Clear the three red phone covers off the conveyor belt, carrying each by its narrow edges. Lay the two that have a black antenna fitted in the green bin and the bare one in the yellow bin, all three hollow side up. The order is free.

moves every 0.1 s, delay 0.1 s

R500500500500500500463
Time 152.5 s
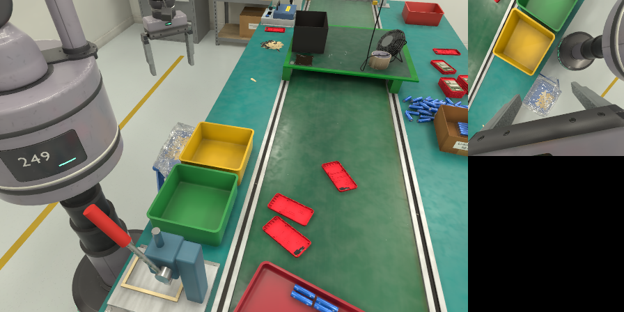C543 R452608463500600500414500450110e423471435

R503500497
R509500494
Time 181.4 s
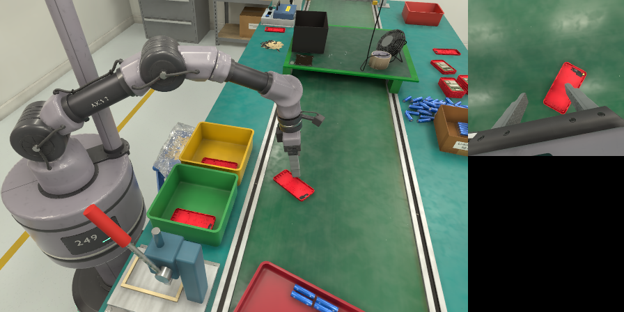C543 R548671420519598496479500402083e460579409

R500496487501516505500
R500497487501516505500
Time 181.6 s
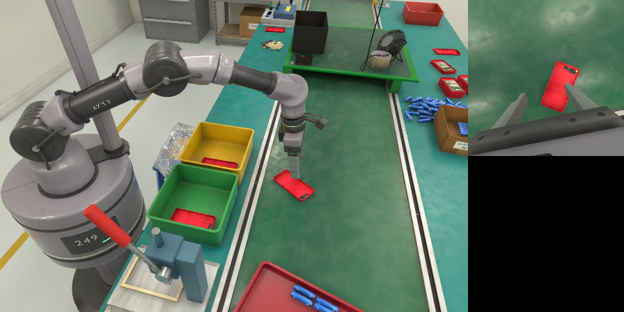C543 R548669417515599495467500406083e461582408

R500498486501514505500
R500498487502512504500
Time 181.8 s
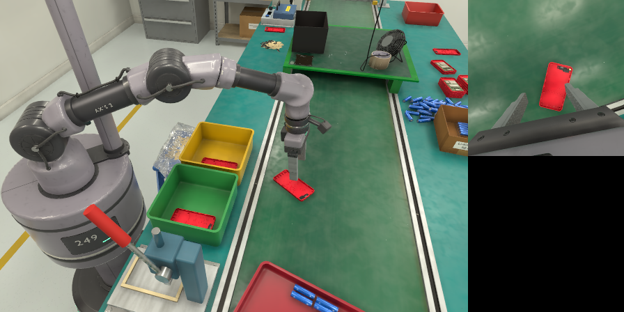C543 R548669414510599495456500410083e463586407

R500499491502509502500
R500500494501506501500
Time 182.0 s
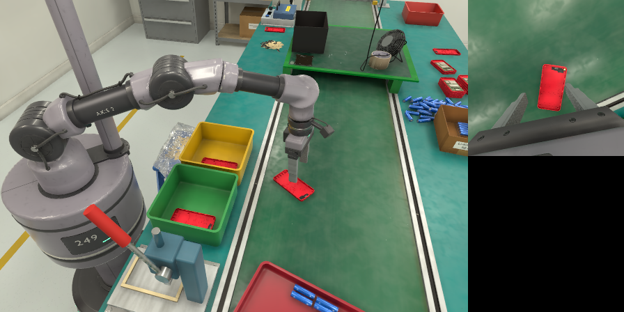C543 R548669412508600496449500414083e464588405

R500500497
hold
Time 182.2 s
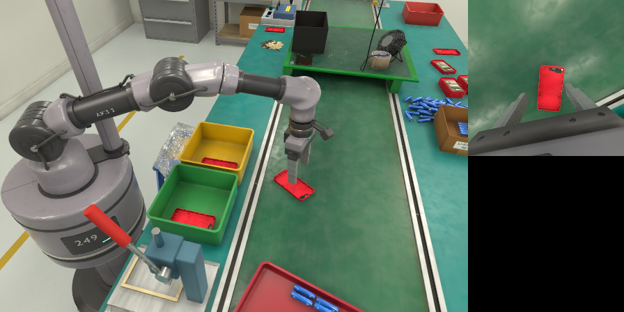C543 R548669411508600496447500415083e464589405

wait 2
R497501499500502501500
R495503498501505502500
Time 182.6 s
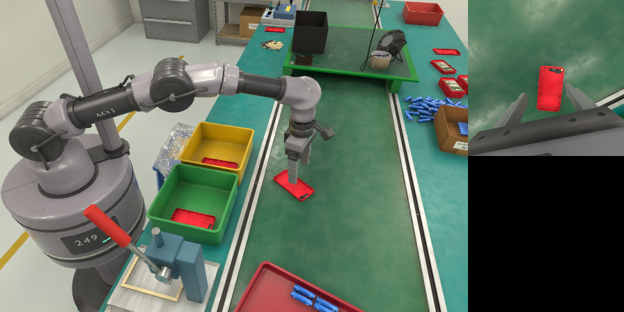C543 R547669411507600495446500416083e464588405

R494508498501509502500
R495513498502513503500
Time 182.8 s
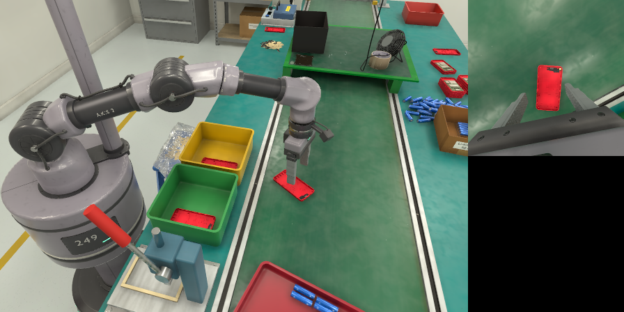C543 R546670411505600496441500419083e464589404

R496515499503515503500
R498517499503514503500
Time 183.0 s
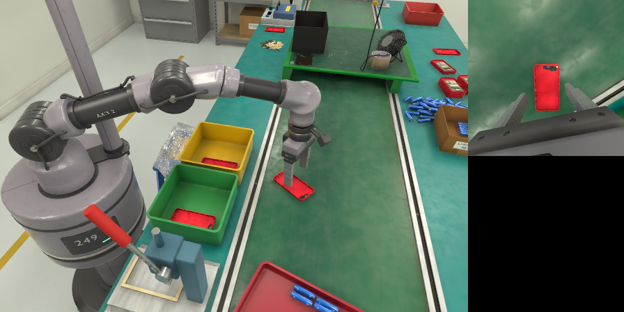C543 R545673410503600497434500425083e465592404

R499518500502511502500
R500519500502507501500
